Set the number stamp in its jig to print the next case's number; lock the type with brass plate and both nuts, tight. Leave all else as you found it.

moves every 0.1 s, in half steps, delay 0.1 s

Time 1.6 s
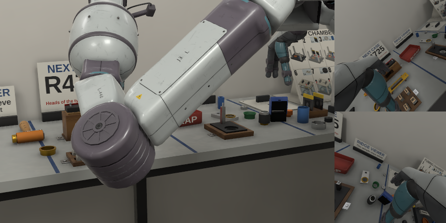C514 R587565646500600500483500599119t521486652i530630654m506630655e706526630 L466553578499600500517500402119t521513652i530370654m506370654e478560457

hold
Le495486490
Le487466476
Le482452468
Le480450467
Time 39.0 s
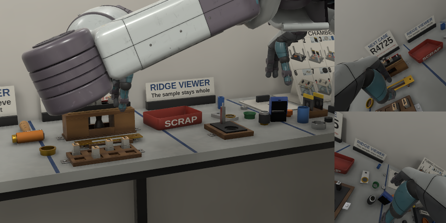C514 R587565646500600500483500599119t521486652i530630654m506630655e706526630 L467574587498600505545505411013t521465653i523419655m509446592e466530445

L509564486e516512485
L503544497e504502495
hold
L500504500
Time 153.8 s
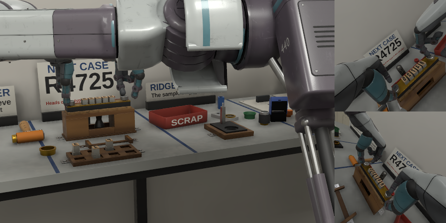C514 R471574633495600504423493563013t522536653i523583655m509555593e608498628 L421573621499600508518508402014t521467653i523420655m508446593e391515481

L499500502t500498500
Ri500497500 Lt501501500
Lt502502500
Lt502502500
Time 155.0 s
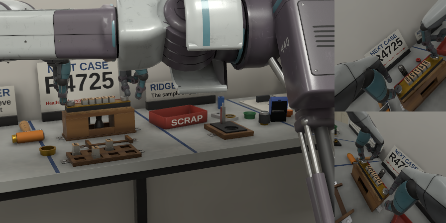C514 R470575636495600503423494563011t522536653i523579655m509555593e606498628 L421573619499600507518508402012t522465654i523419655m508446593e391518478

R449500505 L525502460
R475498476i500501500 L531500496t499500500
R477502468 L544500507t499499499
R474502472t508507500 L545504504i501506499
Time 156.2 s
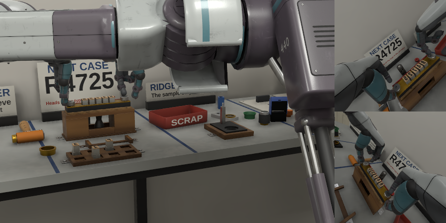C514 R470574633495600504423494563012t522536653i523581655m509555593e606497628 L421573620499600508518508402012t521465653i523420655m508446593e391515480

R457504508i500499500e455502494 L524502464t500499500
R472498473i500501500 L531498496t501501500
R474498465t504503500 L541500504
R472502471t509506500 L544504501
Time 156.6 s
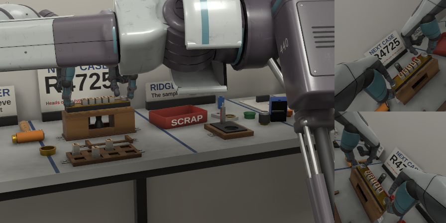C514 R462575634496600503423495563018t515529654i523580655m509555593e598498627 L427572615499600508518509402012t521464653i523416655m508446593e392520476

R503504467t509509500 L518506528i501505499
R537504467t506509499e537490503 L490506556
R542500496t501502499 L476502538i500501500
R527498525t498499500 L470498502i499499500
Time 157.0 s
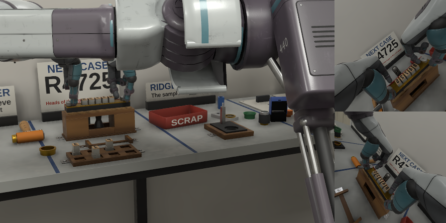C514 R466575628495600503423494563011t524538653i524582656m509555593e602497627 L428573621499600507518507402015t523468654i524421654m508446593e391513483

R526502533 L458502493
R529506536t498498500i499495498 L455502501t497495499
R494510540 L480502478t497493499
R458508540i499497499e459506496 L508504448
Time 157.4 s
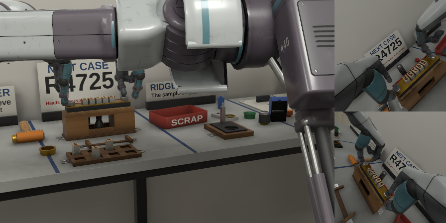C514 R469575636495600503423494563012t522536653i523580654m509555593e606498628 L421573619499600507518508402011t521464653i523420655m508446593e391517478

R456502505e453500494 L524502462t500499500
R472496473i500501501e474494495 L529498496t501501500
R474500465t504504500e468500495 L543500505
R472502471t508506500e466502494 L545502504i501505499
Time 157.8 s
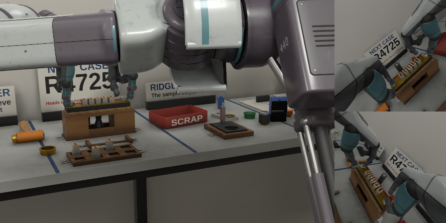C514 R462575634496600503423495563019t515528653i523581655m509555593e598498627 L428572614499600508518509402012t521464653i523416655m508446593e392520476

R503504467t509509500 L518506528i501506499
R537502467t507510499 L489504555
R544502495t501502500e540494506 L476502538i500501500
R529500525t498499500e526494503 L471498504i500499500
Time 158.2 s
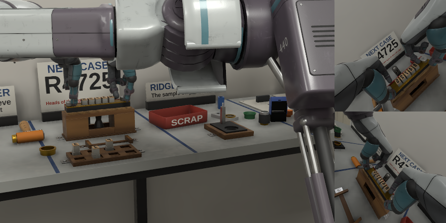C514 R465575628495600503423494563010t524538653i523581655m509555593e600498627 L428573621499600507518508402013t523467653i523421654m508446593e391514482

R526500535 L457500495t497496500
R529506536i499496499 L453502500t495495500
R492510540 L478504477t496493499
R457508542i499496499 L508504448
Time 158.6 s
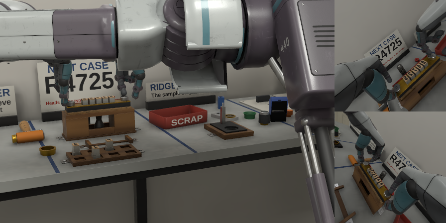C514 R469575635495600503423494563012t522536653i523580655m509555593e606498628 L421573619499600508518508402011t520464654i524420654m508446593e391517478

R455504507i499499500e453500494 L524502462t500499500
R474498472i500501500 L532498494t501501500
R475498463 L543500505i500503500
R470500470t508506499i500501500 L545504504
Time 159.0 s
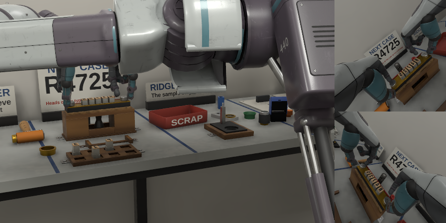C514 R463575634496600503423495563017t515530654i523580655m509555593e600498627 L426573614499600509518509402012t521464653i523416655m508446593e392521475

R501502468t508508499 L518506528i501505500
R539502467t505508498e536488507 L489506555
R544500495t500502500 L476500538i500501500
R527500525t498499500 L471498502i500499500
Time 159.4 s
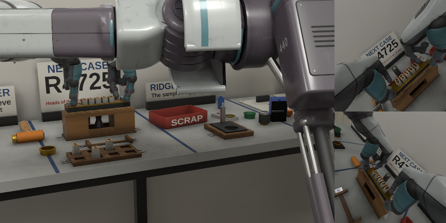C514 R466575628495600503423494563011t524537653i524583655m509555593e602497627 L428573621499600507518507402015t523468654i524421655m508446593e391513483

R526502535 L457500495
R535508534i499497499 L451502506t497495499
R526510522i499497500 L470502513t497493499
Ri499495499 Lt499494499
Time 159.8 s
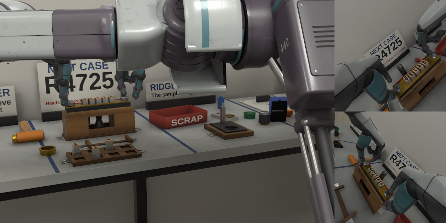C514 R471575633495600504423494563013t522536653i523582655m509555593e608498628 L420573621499600508518508402011t521465653i524420655m508446593e391515481

Lt500499500
hold
Lt502501500
Ri499499500
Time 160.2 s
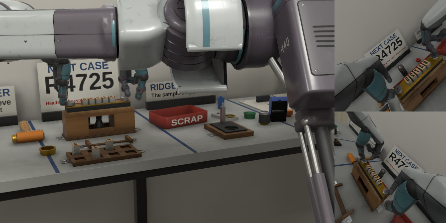C514 R472575634495600503423494563011t522536653i523579654m509555593e608498628 L420573621499600508518508402010t520464653i524420655m508446593e391515481

R499500502 L501500498
R476498515i499500500e475498498 L508500471t502501500
R447498530e451500495 L517500440e508548441
R450500510i500501500e453500494 L523502455
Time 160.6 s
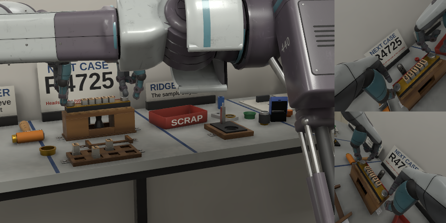C514 R467575637495600503423495563011t522536653i523579655m509555593e603498627 L422573616499600508518508402011t522465653i524420655m508446593e392520475

R471502479i500501500 L528502493t499500500
R477502468i500501500 L541500510t499500500
R470504470t508504500 L548504502
R496506464t510506500 L524506521i501504499
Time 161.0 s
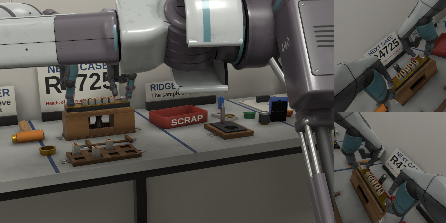C514 R461574633496600503423495563016t516531653i523580655m509555593e597497626 L430573614498600508518508402013t521465653i523418655m508446593e392519476

R534510459t510507500e531494507 L491506554i500504499
R545506488t503503500 L476502544i500501500
R530500522t499500500 L471498509
R526500535t497498500 L462500495t498496499i500499500
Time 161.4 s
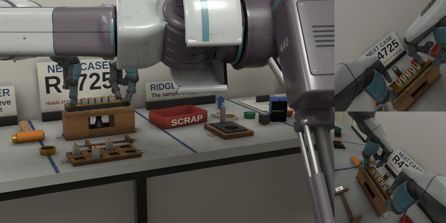C514 R466575629494600503422494563011t524537653i524582655m509555593e602497627 L427573620499600507518507402015t525469654i523420655m508446593e391514482

R532504535i499498500 L451502501t496494499
R502508537i499498500 L472502484t496492499
R464508542e463504495 L503502450t498493499e503524474
R454504515e455500494 L522502457t500499500
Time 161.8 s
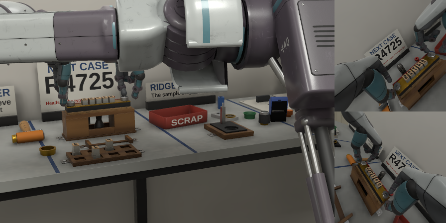C514 R467576637495600503423494563012t522535653i523580655m509555593e603498627 L422573617499600508518508402010t520463653i524420654m508446593e392518476

R472498477e470496495 L533504480t501501500e506514479
R477500464e474500495 L540502495t501502500
R467500469t508503501e464500493 L546502502
R494506468t510506501e492498497 L523508523i500504500
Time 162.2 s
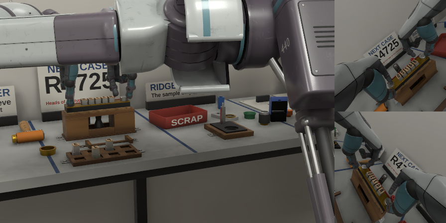C514 R462574633496600503423495563017t515531653i523580655m509555593e599497627 L429572614499600509518509402012t521464653i523417655m508446593e392519475

R537510462t509507500 L493506555i500504500
R546504489t503503500 L476500544
R529500519t499500500i500499500 L472496507i500499500
R524498534t497499500 L460498492i500499500
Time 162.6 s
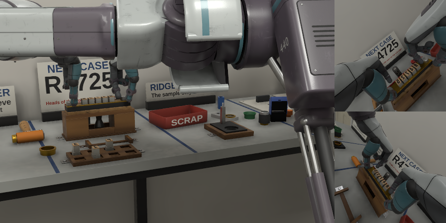C514 R466575629494600503422494563012t524537654i524583656m509555593e602497627 L427573620499600507518507402015t524469654i523421655m508446593e391514482

R536504536e535496504 L452502504t496494499
R530510523i500498499 L466502513t496493499
R516510514 Lt499494499
Rt500499500i500497499 Lt500498500
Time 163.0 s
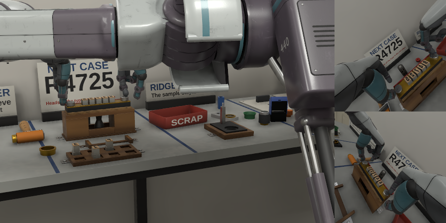C514 R472575634495600503423494563012t521536653i523581655m509555593e608497628 L420573622499600508518508402010t520463653i523420655m508446593e391515481

Lt501501500
hold
Lt502501500
hold
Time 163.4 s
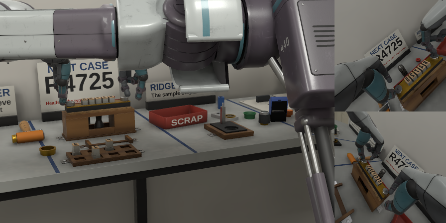C514 R472576634495600503423494563012t521535654i523580654m509555593e608497628 L420573622499600508518508402011t520464653i523420655m508446593e391515481

Rt500499500i499501500 Lt502502500i500499500
R496492501500490500500i499502500 L501494496500488500500t502503501i500498500
R493484502500480500500t500499500 L503486491500470500500
R487486502500466500500i499502500 L513486488500450500500
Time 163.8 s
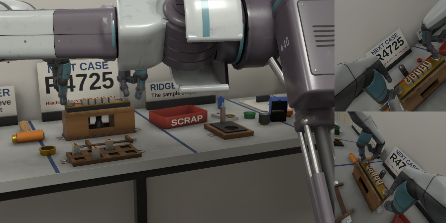C514 R471574634495600503418495558014t521534654i523581655m509555593e608496628 L420572621499600508528508404014t522467654i523418655m508446593e391515481

R481492500500454500500i500501500e500500500 L520492486500436500500
R477498500499448502500e492492497 L522498487500426500500t499499500e499448561
R478502496499446502500e492506504 L519504490497422501500t499499499e500432589
R482506496499448502500e490536503 L516504497497422501500e506422606
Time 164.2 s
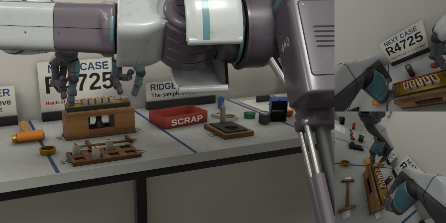C514 R467573633495600502403495524014t521534653i523582655m509555593e607496627 L424571617496600507572507431014t522467654i523418655m508446593e391506493

R491512497497460501500e494550506 L513514500497440501500e509440593
R497516501497474501500t500502500e501540504 L506514502499462504500t500498500i500501500e509464565
R498510499499486502500t500506500i500496501 L500510500499480502500t500496500i500505500
hold
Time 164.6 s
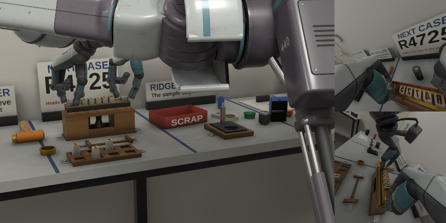C514 R465576633494600499400494502012t521536654i523582655m509555593e606504628 L426574618494600505590508457012t522465653i523419655m508446593e393498506

Rt500501500i500495500 Lt500501500i500505500
Ri501494499 L500500500i501505500
Rt501508498i501492498 Lt501489497i502511497m500500498
Rt503523493i503480493m500500497 Lt502475492i504523491m500501496
